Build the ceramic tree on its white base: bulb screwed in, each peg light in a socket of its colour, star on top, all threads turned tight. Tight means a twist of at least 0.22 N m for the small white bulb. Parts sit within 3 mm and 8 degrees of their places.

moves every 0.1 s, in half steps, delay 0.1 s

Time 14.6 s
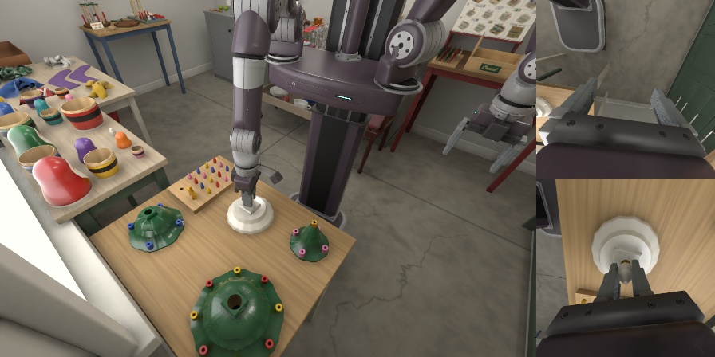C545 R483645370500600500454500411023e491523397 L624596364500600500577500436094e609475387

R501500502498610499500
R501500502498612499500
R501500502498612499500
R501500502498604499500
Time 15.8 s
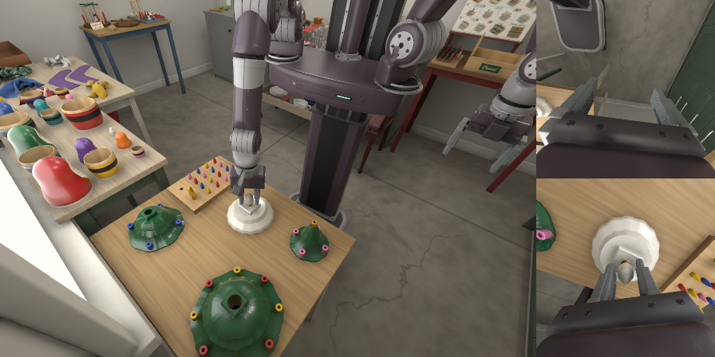C545 R483645370500600500400500504036e490523397 L624596364500600500577500436094e609475387

R499500502498492499500
R499500502500452500500
R501498504500412500500
R501498502500392500500
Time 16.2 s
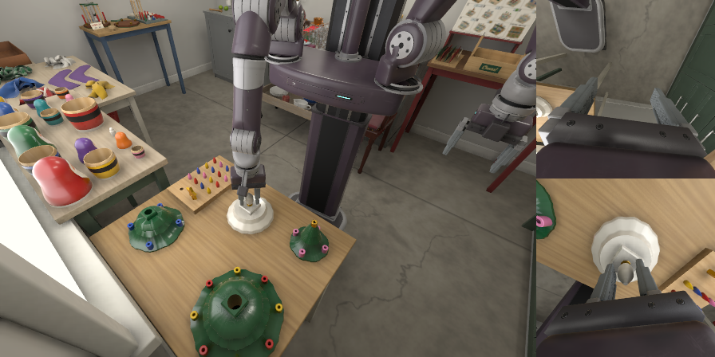C545 R483645370500600500405500470036e491524397 L624596364500600500577500436094e609475387

R499498502500388500500
R499498502500388500500
R499498504500390500500
R499498504500388500500
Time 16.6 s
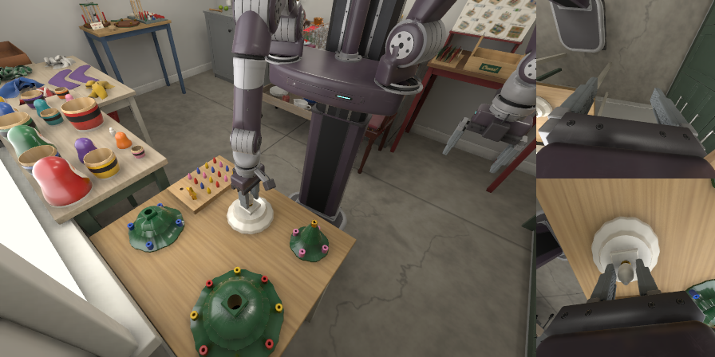C545 R483645370500600500458500409036e491524397 L624596364500600500577500436094e609475387

R499498502500388500500
R499498502500390500500
R499498504500390500500
R499498504500388500500
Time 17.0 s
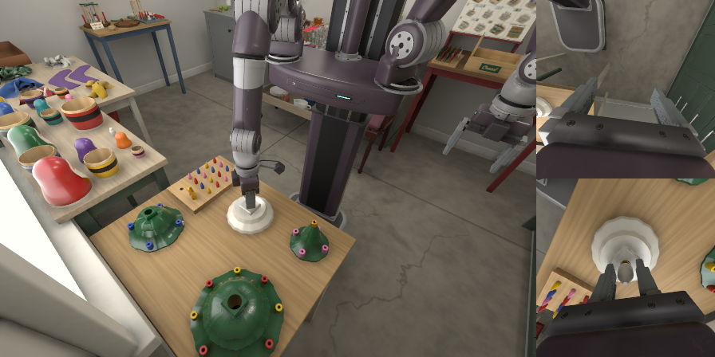C545 R483645370500600500539500408036e490524397 L624596364500600500577500436094e609475387

R499498502500388500500
R499498502500388500500
R499498502500388500500
R499498502500388500500
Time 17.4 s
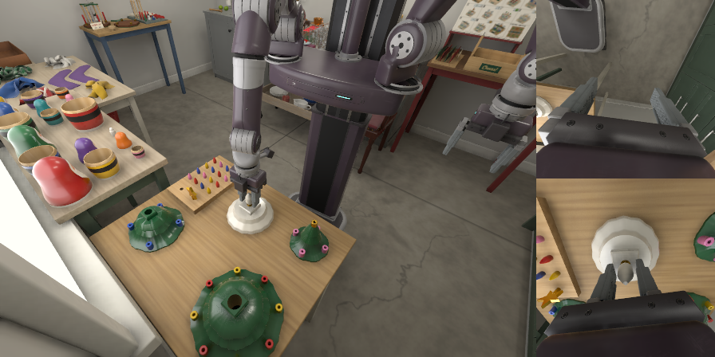C545 R483645370500600500595500467036e490524397 L624596364500600500577500436094e609475387

R499500504499388502500
R499500504499388502500
R501498502500388500500
R499496502500390500500e498496493 Le499500502
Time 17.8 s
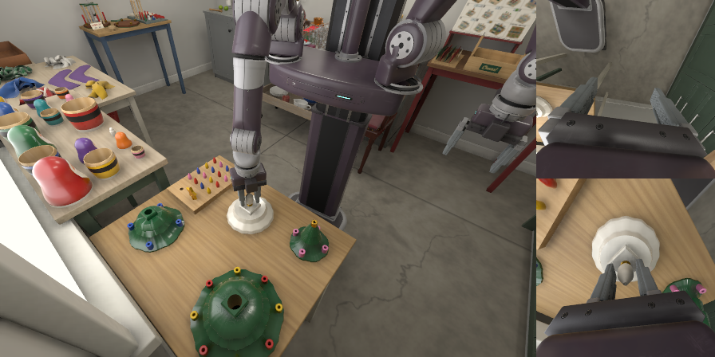C545 R483645370500600500587500548036e491524397 L624596364500600500577500436094e609475387

R499498502500390500500
R499500504500388500500
R499498502500388500500
R499498502499388502500
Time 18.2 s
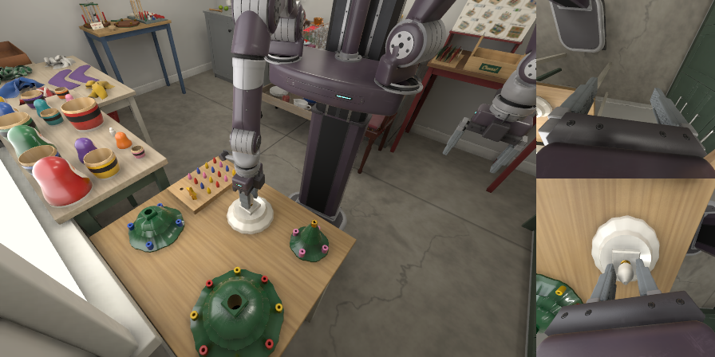C545 R483645370500600500523500597036e490523397 L624596364500600500577500436094e609475387

R501498504499388502500
R499498504500388500500
R499498502500388500500
R499500502500390500500
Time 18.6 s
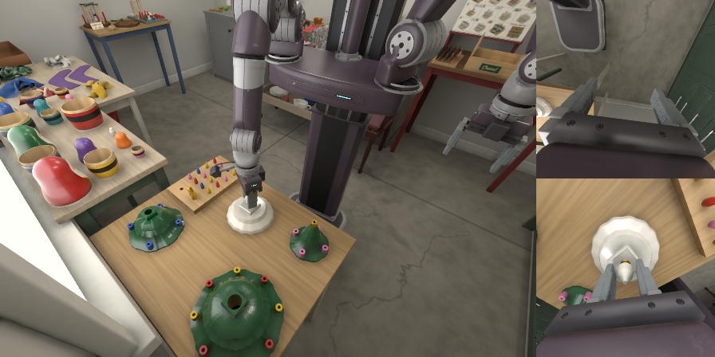C545 R483645370500600500443500582036e490523397 L624596364500600500577500436094e609475387

R499498502500396500500
R499498502500434500500
hold
hold
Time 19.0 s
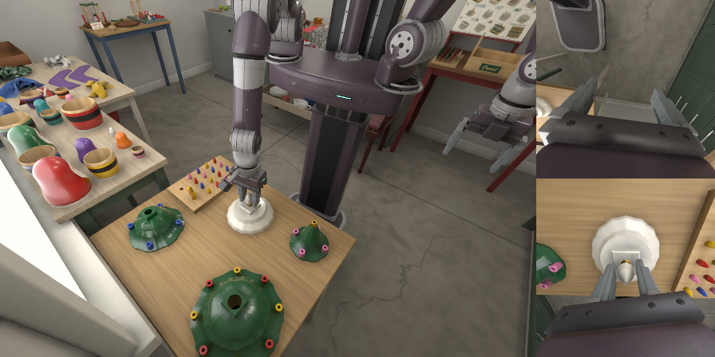C545 R483645370500600500411500545036e491523397 L624596364500600500577500436094e609475387

R499498502498500499481
hold
hold
hold
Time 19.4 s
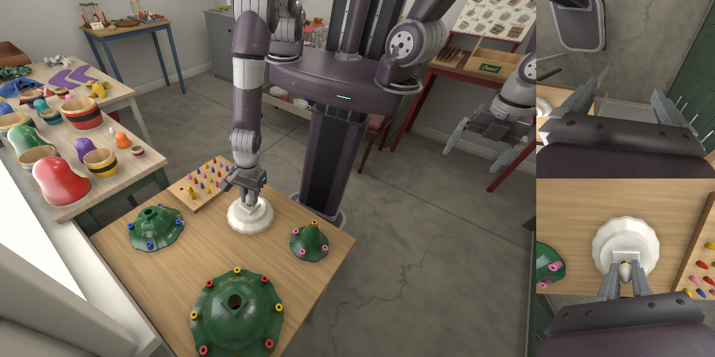C545 R483645370500600500411500545023e490523397 L624596364500600500577500436094e609475387

R499498502500508500500
R499498502500548500494
R499498502500588500500
R499498502500608500500
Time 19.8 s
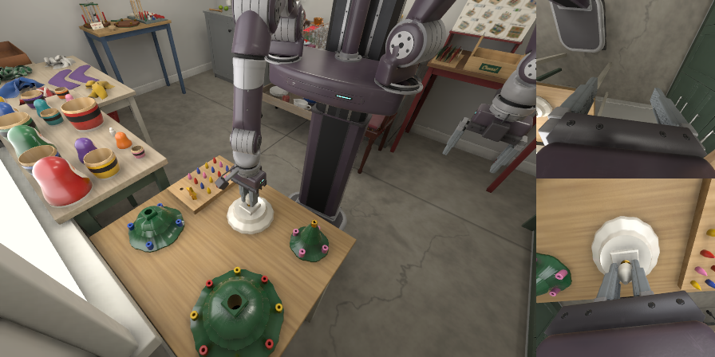C545 R483645370500600500431500572023e490523397 L624596364500600500577500436094e609475387

R499498502498610499500
R499498502498612499500
R499498502501612498500
R499500502499612498500
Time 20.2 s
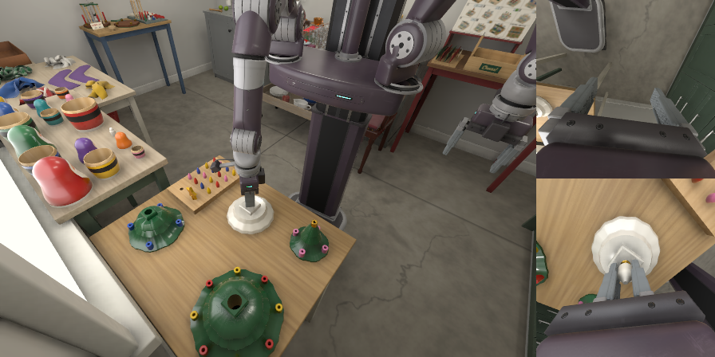C545 R483645370500600500507500600023e490524397 L624596364500600500577500436094e609475387

R499500504498612499500
R499500504500612500500
R499500504500610500500
R499500504500612500500
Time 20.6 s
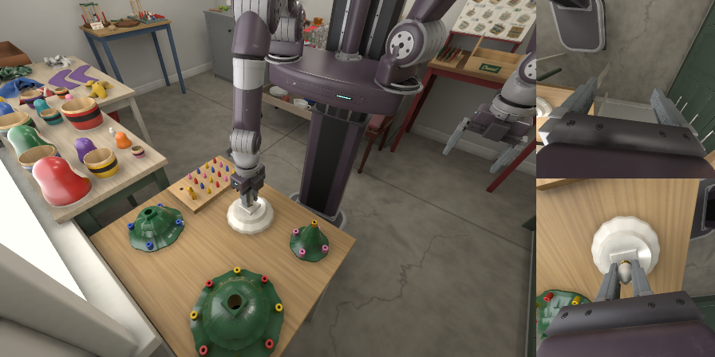C545 R483645370500600500572500570023e490524397 L624596364500600500577500436094e609475387

R499500504500612500500
R499500504500612500500
R499500504500612500500
R499500504500612500500
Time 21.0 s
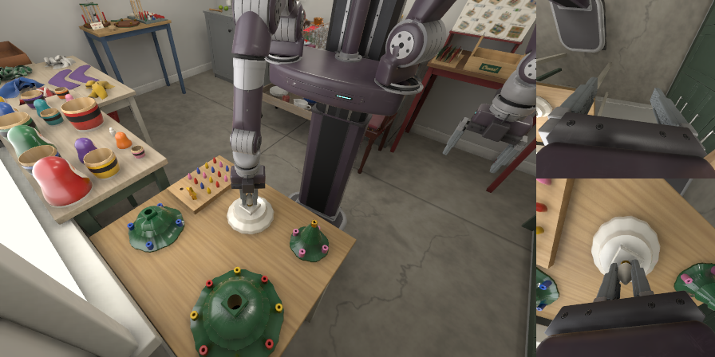C545 R483645370500600500600500493023e490524397 L624596364500600500577500436094e609475387

R499500502498612499500
R499500502498612499500
R499500502500612500500
R499500504499610498500
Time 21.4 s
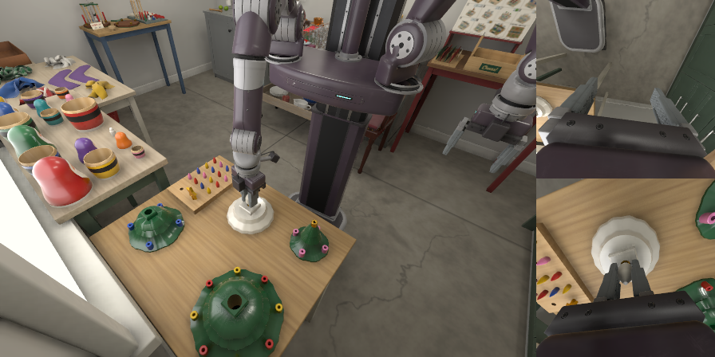C545 R483645370500600500553501415023e491524397 L624596364500600500577500436094e609475387

R499500504498610499500
R499500502500612500500
R499500502500612500500
R499500502498612499500
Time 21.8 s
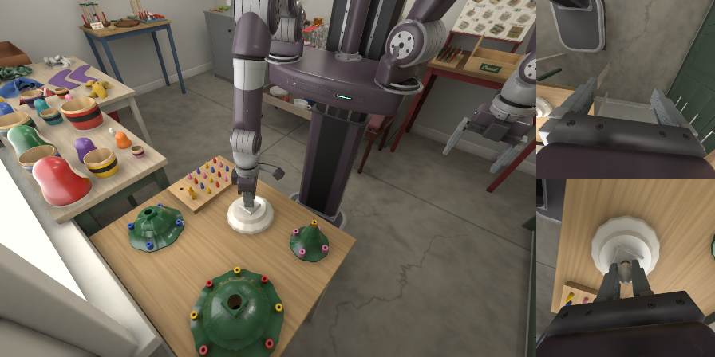C545 R483645370500600500474500404023e491524397 L624596364500600500577500436094e609475387

R499500502498612499500
R499500502498612499500
R499500502498612499500
R499500502498612499500
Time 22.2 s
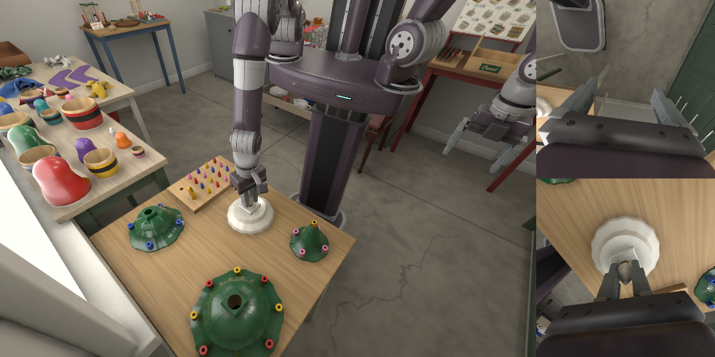C545 R483645370500600500411500455023e491524397 L624596364500600500577500436094e609475387

R499500502500604500500e498498493 Le499500502
R499500502500566500500
hold
hold
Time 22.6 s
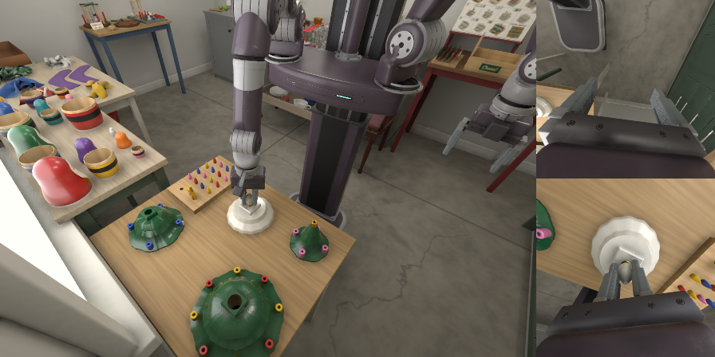C545 R483646370500600500400500503023e490524396 L624596364500600500577500436094e609475387

hold
R499500502500500500513
hold
hold
hold
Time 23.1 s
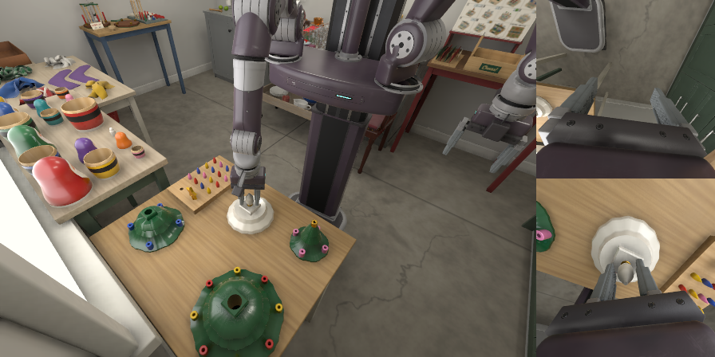C545 R483646370500600500400500504036e490524396 L624596364500600500577500436094e609475387

R499498504498474499500
R499498504498430499500
R499498504500400500500
R499498502500390500500
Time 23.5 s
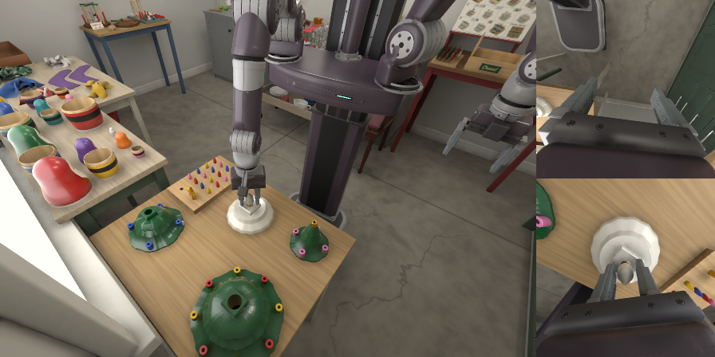C545 R483646370500600500405500470036e490524397 L624596364500600500577500436094e609475388

R501498502500388500500
R499498502500388500500
R499498502500388500500
R499498502500388500500
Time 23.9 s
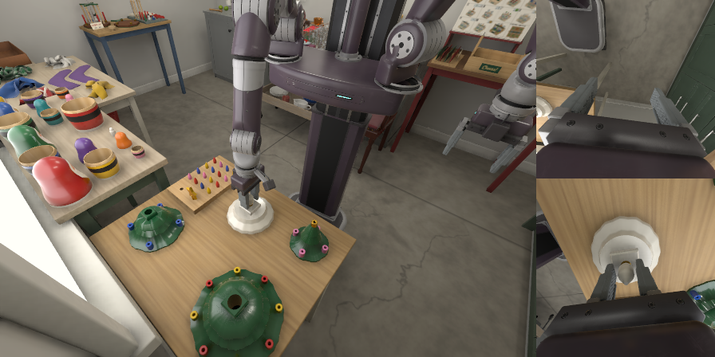C545 R483646370500600500458500409036e490524397 L624596364500600500577500436094e609475387

R499498502499388502500
R499498502499390502500
R499498502500390500500
R499498502500388500500
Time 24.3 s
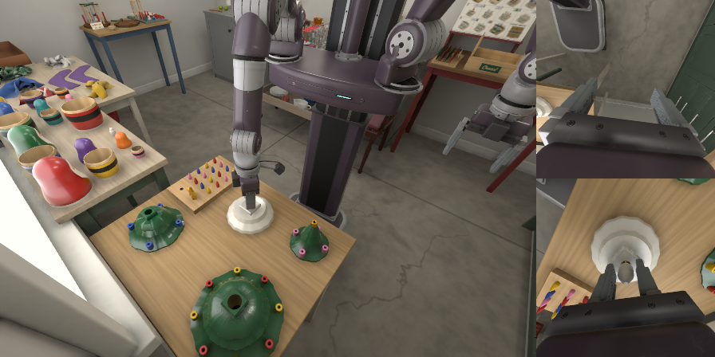C545 R483646370500600500539500408036e490524397 L624596364500600500577500436094e609475387

R499498504500388500500
R499498504500388500500
R499498502500388500500
R499498502499388502500
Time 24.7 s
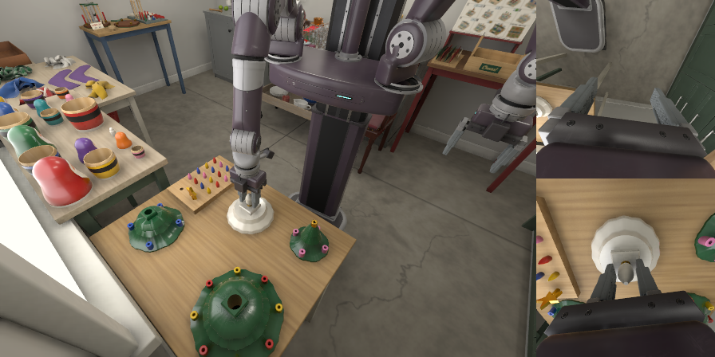C545 R483646370500600500595500467036e490524397 L624596364500600500577500436094e609475387

R499500502499388502500
R501500504500388500500
R501498504500390500500
R499498502499390502500
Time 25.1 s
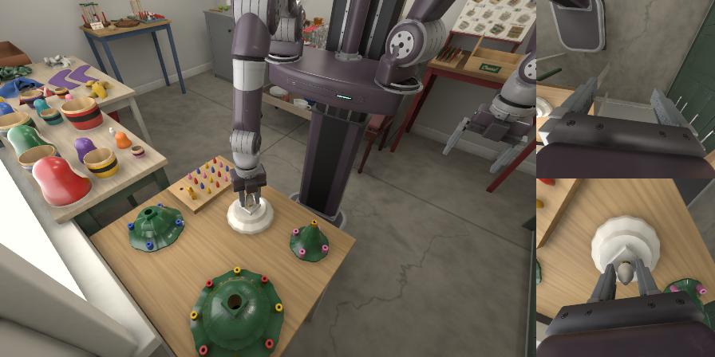C545 R483646370500600500588500548036e490524397 L624596364500600500577500436094e609475387

R499498502499388502500
R499498502500388500500
R499498502500388500500
R499498504499388502500
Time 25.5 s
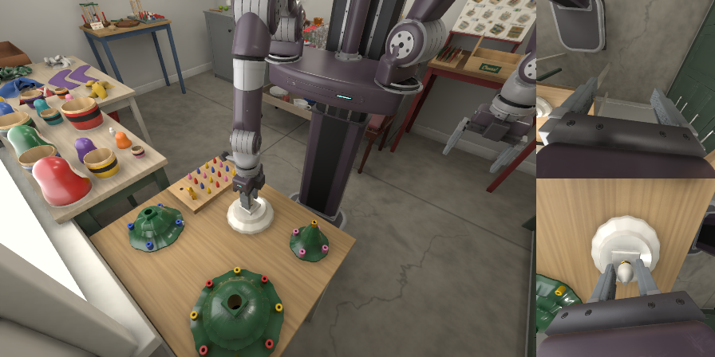C545 R483646370500600500533500594036e490524397 L624596364500600500577500436094e609475387

R499498504499388502500
R499498502500388500500
R499498502500388500500
R499500502500388500500
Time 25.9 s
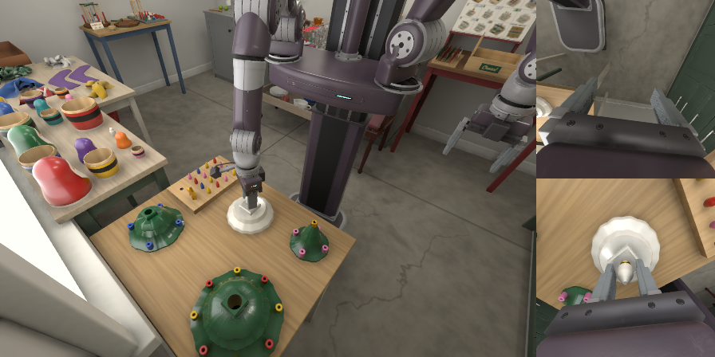C545 R483646370500600500452500588036e490524397 L624596364500600500577500436094e609475387

R499500502500414500500
R499498504500458500500
hold
hold
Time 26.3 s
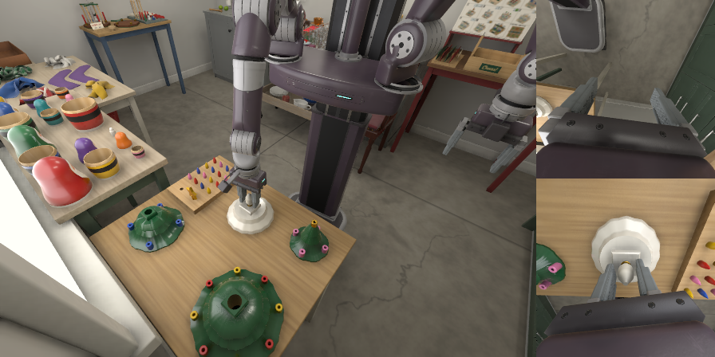C545 R483646370500600500410500544036e490524397 L624596364500600500577500436094e609475387

R499498502500502500481
hold
hold
hold
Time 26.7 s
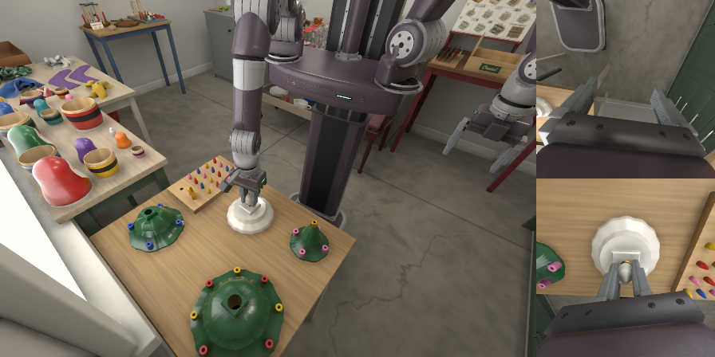C545 R483645370500600500411500545023e490524397 L624596364500600500577500436094e609475387

R499500502498524499500
R499500502498568499494
R499500502500600500500
R499500502500612500500
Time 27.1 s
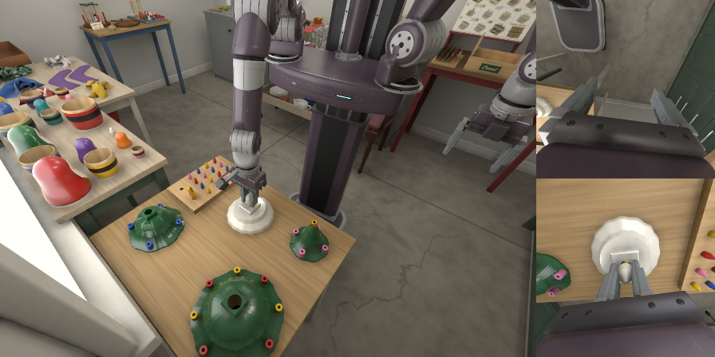C545 R483646370500600500430500572023e490524397 L624596364500600500577500436094e609475387

R499500502498612499500
R499500502498612499500
R499500502498594499500
R499500502498564499500
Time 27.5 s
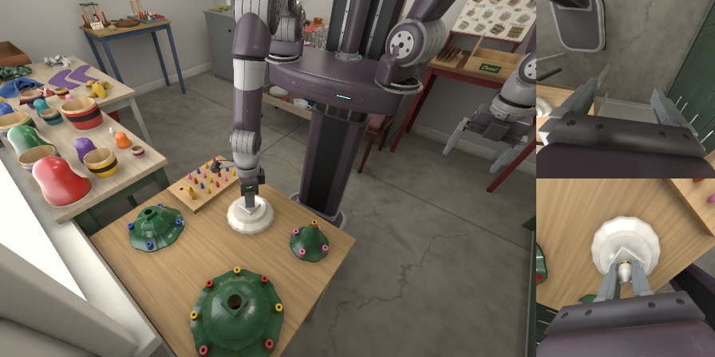C545 R483646370500600500496500600023e491524397 L624596364500600500577500436094e609475387

R499500502498544499500
R499500502498538499500
R499500502498538499500e498498493 Le499500502
R499500502498538499500
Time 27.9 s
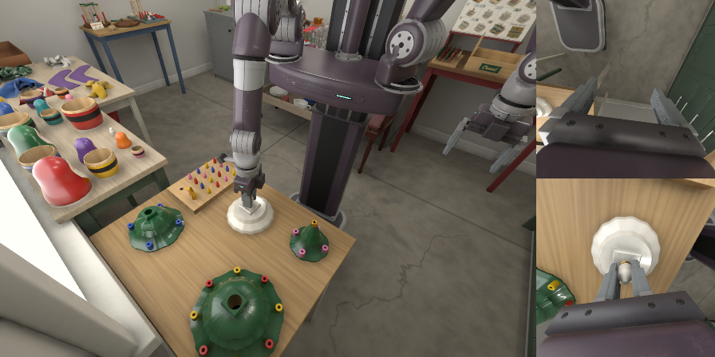C545 R483646370500600500539500592023e490524397 L624596364500600500577500436094e609475388

R499500502498554499500
R499500502498582499500
R499500502500602500500
R499500502500610500500
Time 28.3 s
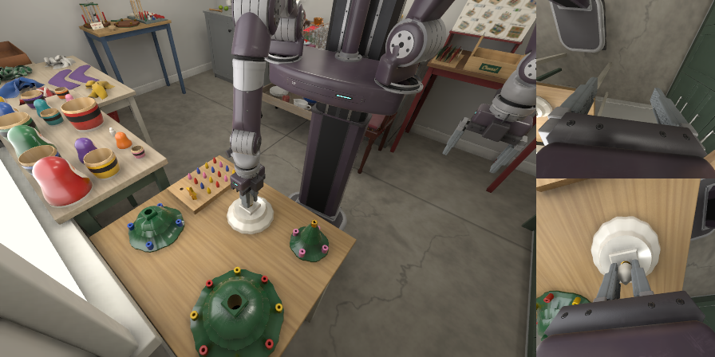C545 R483646370500600500578500562023e490524396 L624596364500600500577500436094e609475388

R499500502498612499500
R499500502498612499500
R499500502498612499500
R499500502498612499500
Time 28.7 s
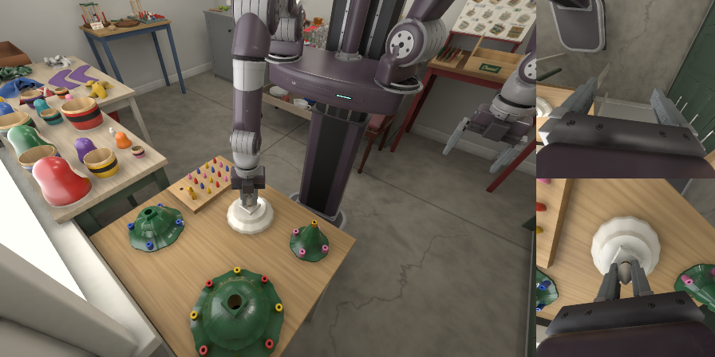C545 R483646370500600500599500484023e490524397 L624596364500600500577500436094e609475388

R499500502500612500500
R499500502501612498500
R499500502498612499500
R499500502498612499500
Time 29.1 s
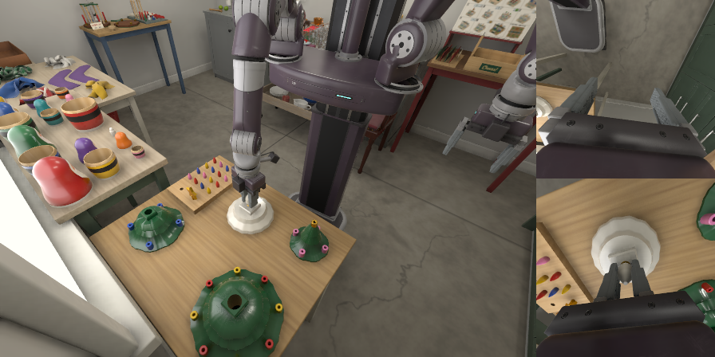C545 R483646370500600500554500416023e490524397 L624596364500600500577500436094e609475388

R499500502498612499500
R499500502498612499500
R499500502498610499500
R499500502498612499500
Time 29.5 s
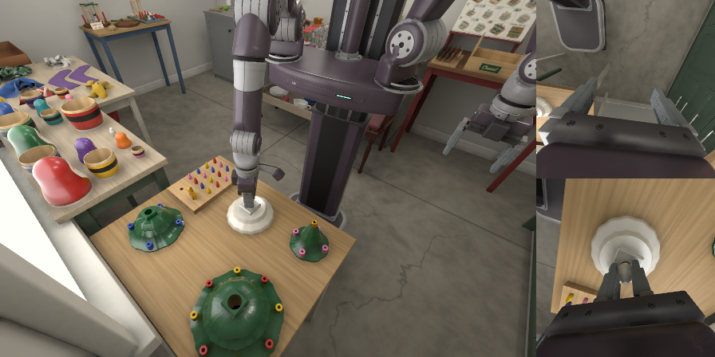C545 R483646370500600501474500403023e490524397 L624596364500600500577500436094e609475388

R499500502498612499500
R499500502498612499500
R499500502498612499500
R499500502498612499500
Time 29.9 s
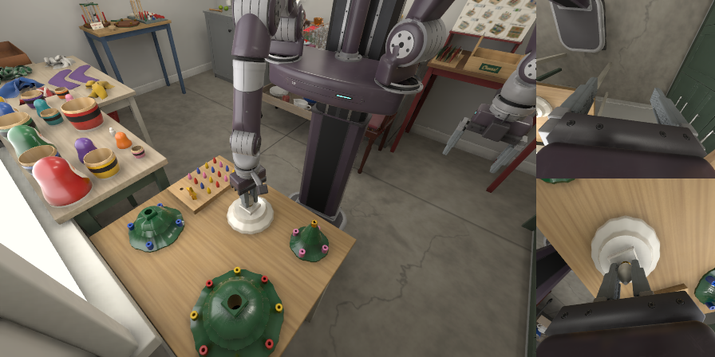C545 R483646370500600500411500455023e490525397 L624596364500600500577500436094e609475388

R499500502500586500500
R499500502500542500500
hold
hold
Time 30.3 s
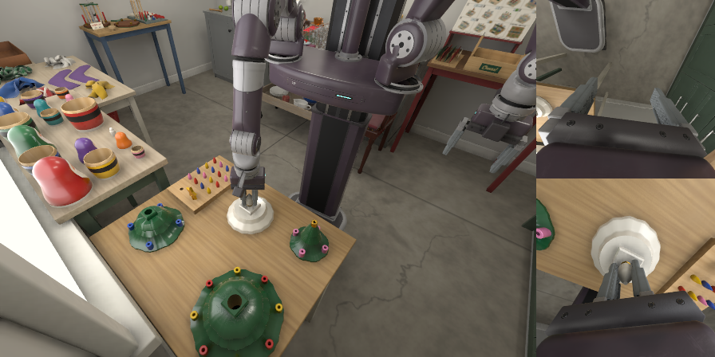C545 R483646370500600500400500503023e490525397 L624596364500600500577500436094e609475388

R499500502500500500513
hold
hold
hold
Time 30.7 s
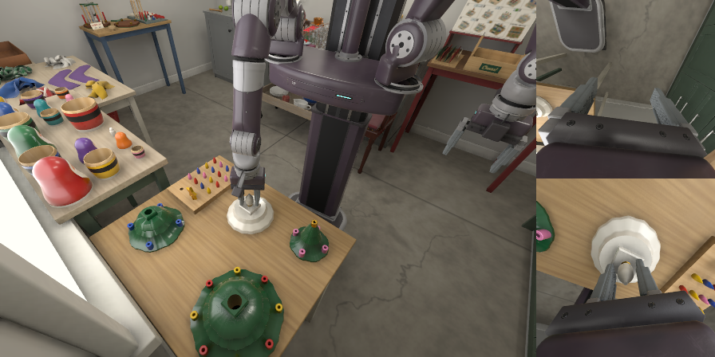C545 R483646370500600500400500503036e490525397 L624596364500600500577500436094e609475388

R499498504498492499500
R501498504500454500500
R499498502499414502500
R499498502499396502500
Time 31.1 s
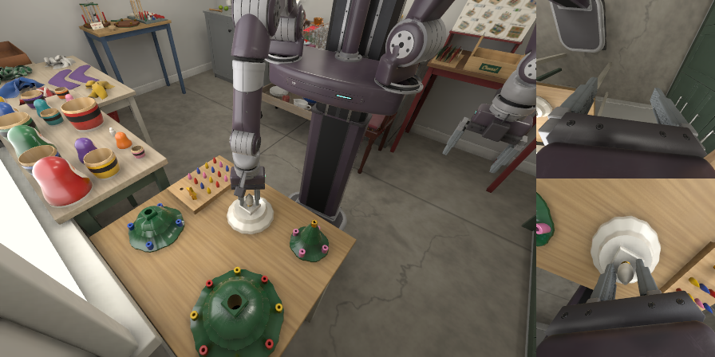C545 R483646370500600500402500480036e490525397 L624596364500600500577500436094e609475388

R499498502500394500500
R499498502500394500500
R499500502500392500500
R499500504500392500500
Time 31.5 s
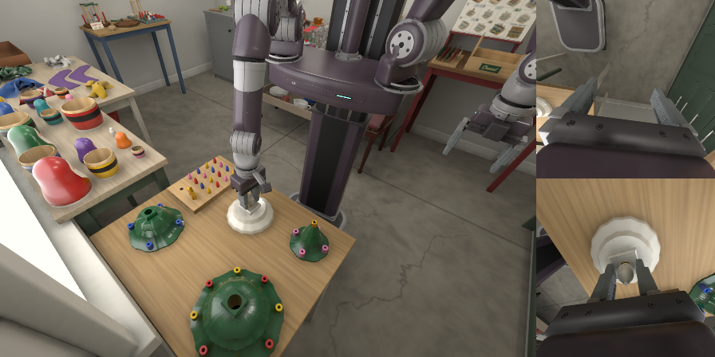C545 R483646370500600500437500422036e490525397 L624596364500600500577500436094e609475388

R499498504500392500500
R499498504500392500500
R501498502500394500500
R501498502500394500500
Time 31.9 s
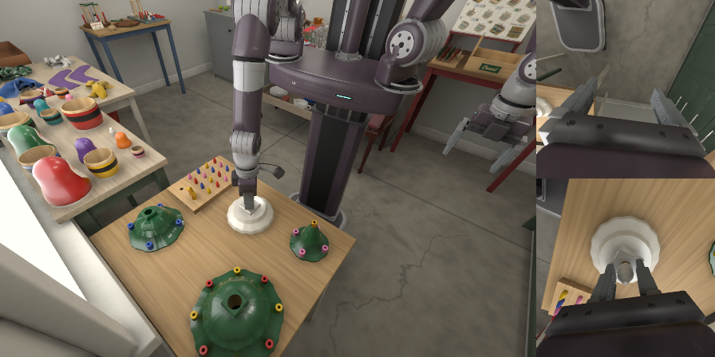C545 R483646370500600500523500403036e490525397 L624596364500600500577500436094e609475388

R499498502500392500500
R499500504500392500500
R499500504499392502500
R499498504499392502500
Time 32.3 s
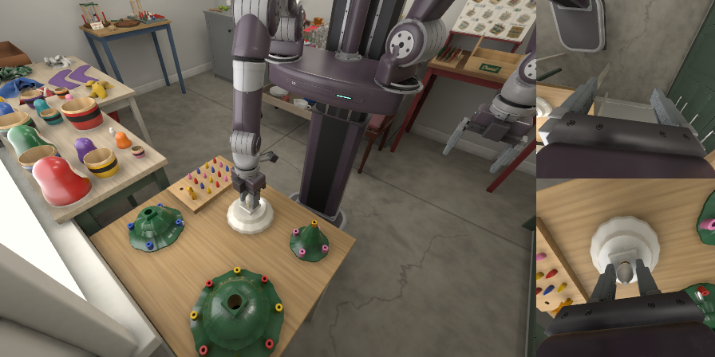C545 R483646370500600500586500449036e490525397 L624596364500600500577500436094e609475388

R499498502500392500500
R499498502500394500500
R499498502500394500500e500498494 Le499500502
R499498502499392502500
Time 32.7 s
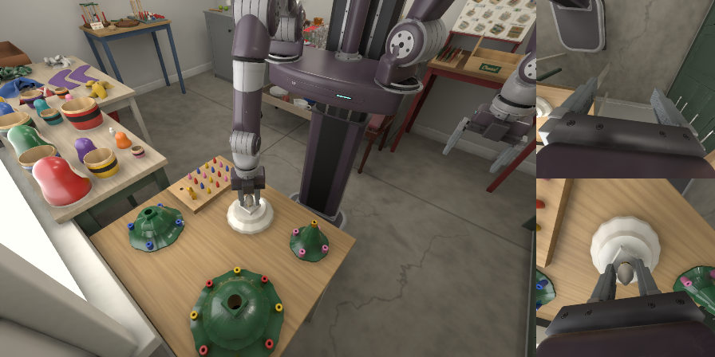C545 R483646370500600500596500526036e490525397 L624596364500600500577500436094e609476388

R499498502499400502500
R501498504500438500500
R501498504500478500500
R499498504500496500500
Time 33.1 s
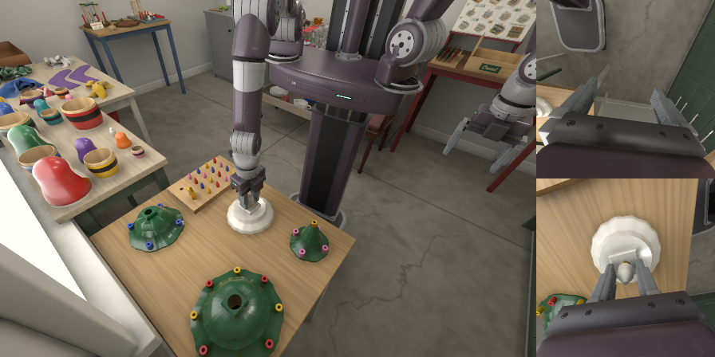C545 R483646370500600500566500575036e490524397 L624596364500600500577500436094e609476388

R499498502500500500464
hold
hold
hold
